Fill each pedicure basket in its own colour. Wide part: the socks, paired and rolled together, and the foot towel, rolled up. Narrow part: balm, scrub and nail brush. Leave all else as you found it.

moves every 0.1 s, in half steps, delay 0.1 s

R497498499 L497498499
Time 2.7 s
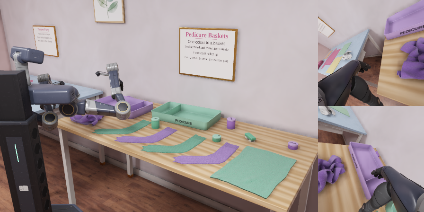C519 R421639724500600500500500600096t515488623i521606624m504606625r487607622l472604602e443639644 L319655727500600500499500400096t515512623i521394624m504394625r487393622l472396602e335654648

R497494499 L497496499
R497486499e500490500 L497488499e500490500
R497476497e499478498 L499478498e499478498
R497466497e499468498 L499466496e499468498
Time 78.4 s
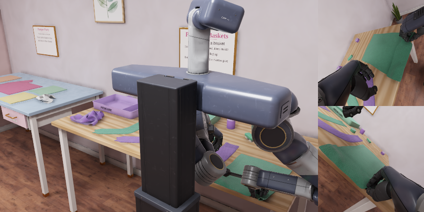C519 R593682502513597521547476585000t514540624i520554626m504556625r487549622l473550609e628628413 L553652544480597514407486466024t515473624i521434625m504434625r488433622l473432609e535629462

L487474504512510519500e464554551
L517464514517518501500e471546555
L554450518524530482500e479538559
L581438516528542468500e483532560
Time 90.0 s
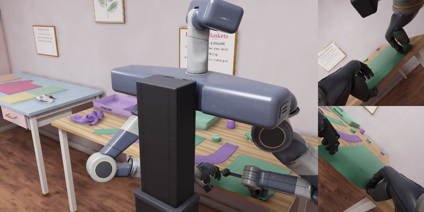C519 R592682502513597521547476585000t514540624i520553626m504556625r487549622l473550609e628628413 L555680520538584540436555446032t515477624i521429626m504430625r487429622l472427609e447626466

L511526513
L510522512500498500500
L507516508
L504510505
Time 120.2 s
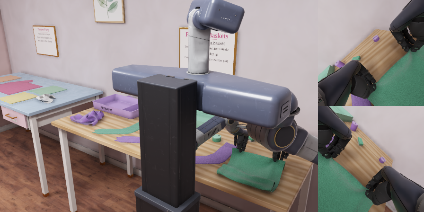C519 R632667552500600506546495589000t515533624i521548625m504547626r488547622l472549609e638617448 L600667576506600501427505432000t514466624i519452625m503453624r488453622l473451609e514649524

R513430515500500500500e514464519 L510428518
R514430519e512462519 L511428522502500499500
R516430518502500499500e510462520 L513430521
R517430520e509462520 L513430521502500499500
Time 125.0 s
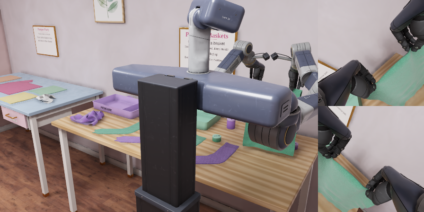C519 R655592582504599512545487588000t515533624i521548625m504547626r488547622l472549609e633572479 L623593607511599508427513433000t514466624i519452625m503453624r488453622l473451609e547594553

hold
hold
hold
hold
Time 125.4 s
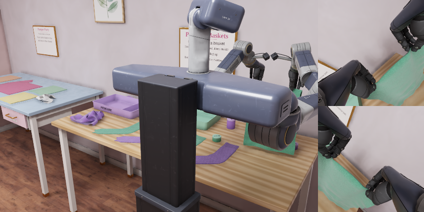C519 R655592582504599512545487588000t515533624i521548625m504547626r488547622l472549609e633572479 L623593607511599508427513433000t514466624i519452625m503453624r488453622l473451609e547594553

hold
hold
hold
hold
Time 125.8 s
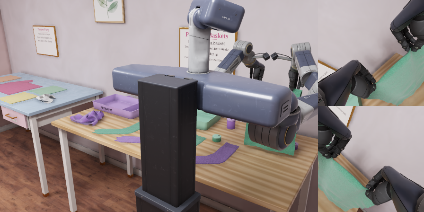C519 R655592582504599512545487588000t515533624i521548625m504547626r488547622l472549609e633572479 L623593607511599508427513433000t514466624i519452625m503453624r488453622l473451609e547594553

hold
hold
hold
hold
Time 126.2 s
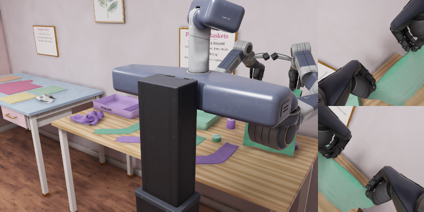C519 R655592582504599512545487588000t515533624i521548625m504547626r488547622l472549609e633572479 L623593607511599508427513433000t514466624i519452625m503453624r488453622l473451609e547594553

hold
hold
hold
hold
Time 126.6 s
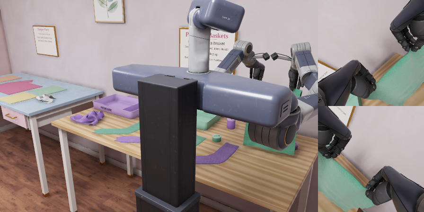C519 R655592582504599512545487588000t515533624i521548625m504547626r488547622l472549609e633572479 L623593607511599508427513433000t514466624i519452625m503453624r488453622l473451609e547594553

hold
hold
hold
hold
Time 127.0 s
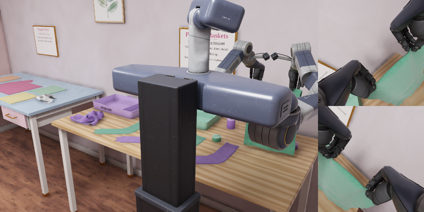C519 R655592582504599512545487588000t515533624i521548625m504547626r488547622l472549609e633572479 L623593607511599508427513433000t514466624i519452625m503453624r488453622l473451609e547594553

hold
hold
hold
hold
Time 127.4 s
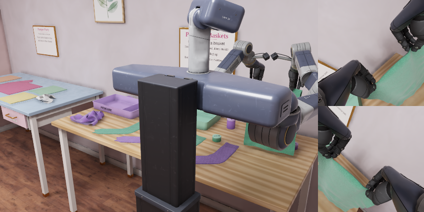C519 R655592582504599512545487588000t515533624i521548625m504547626r488547622l472549609e633572479 L623593607511599508427513433000t514466624i519452625m503453624r488453622l473451609e547594553

hold
hold
hold
hold
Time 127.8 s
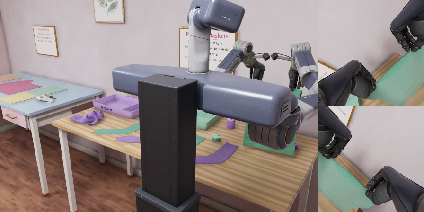C519 R655592582504599512545487588000t515533624i521548625m504547626r488547622l472549609e633572479 L623593607511599508427513433000t514466624i519452625m503453624r488453622l473451609e547594553

R500514494 L494512495
R496530489501500497500 L491526490
R489542478 L483538480
R481546468499502498500e524530469 L473542469
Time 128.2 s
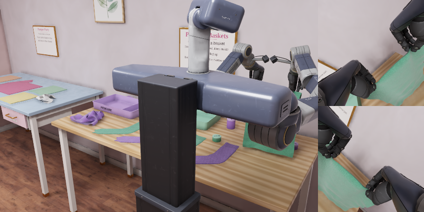C519 R654596581505599513545486588000t515533624i521548625m504547626r488547622l472549609e634575478 L622596606511599508427513433000t514466624i519452625m503453624r488453622l473451609e546597553

R474538458498502501500e525524460 L466534458499500503500
R467526450496500501500 L460524452
R462518447496500501500 L459518450497500503500
R462520447497500503500 L459520450
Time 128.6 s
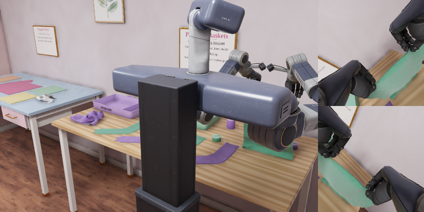C519 R648603573505599512545487588000t515533624i521548625m504547626r488547622l472549609e640580469 L616603596510599508427513433000t514466624i519451625m503453624r488453622l473451609e543610551

R465526450497500503500 L460526454497500503500
R466532452e513518469 L463532455
R469538455496500501500 L463538457497500503500
R469542455 L466540458
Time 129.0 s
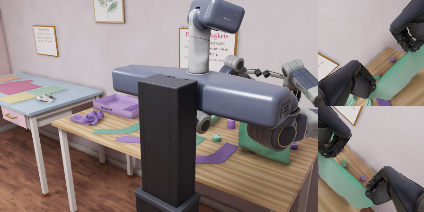C519 R640609562504599510545489588000t515533624i521548625m504547626r488547622l472549609e643584461 L608609586509599506427510432000t514466624i519451625m503453624r488453622l473451609e539619547

R470544457496500501500 L466542460499500503500
R470542457 L466542460499500503500
R470542457 L464542461
R470542457499502503500e505522469 L466542458497500503500
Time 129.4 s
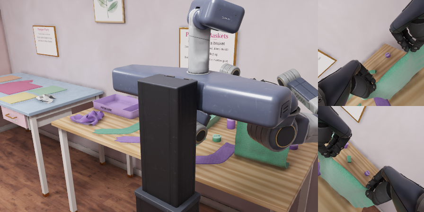C519 R634618553503600509545490589000t515533624i521548625m504547626r488547622l472549609e645590454 L601618577508600505427509432000t514466624i519451625m503453624r488453622l473451609e534629542

R470542457497502503500 L466542458
R470544457 L466542460
R468544458 L466542460499500503500
R468542458498500501500 L466542460
